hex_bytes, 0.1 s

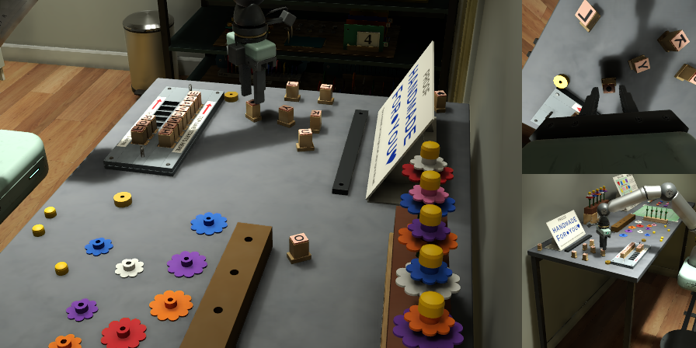R -33 610 1278, 0 100 0, 57 0 -82, 37. Base. Camera 668, -1 53 85, 100 3 0

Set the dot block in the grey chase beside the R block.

800800873800800800AA1800800800
